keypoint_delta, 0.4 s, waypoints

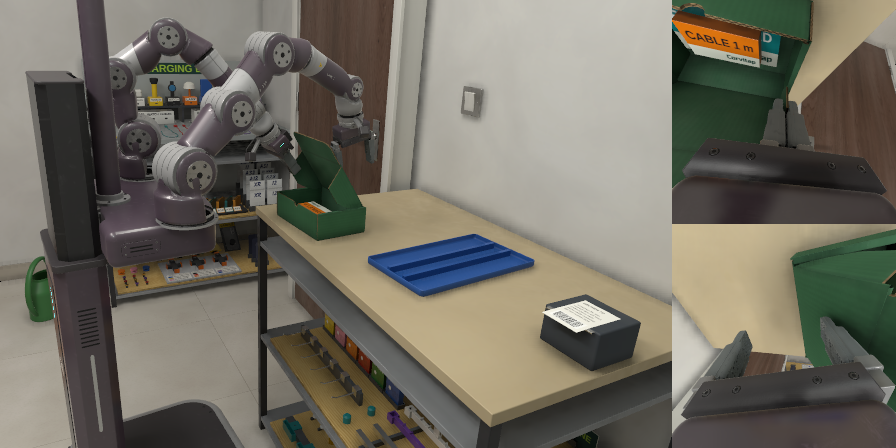R 68 361 1509, 14 96 24, -83 25 -49, 94. L -107 400 1584, 52 79 34, -55 1 83, 6. Base. Camera 544, 1 34 94, 100 -4 0

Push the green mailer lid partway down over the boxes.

R495502501500499501500500502 L490468500482510502492513481 B500500500
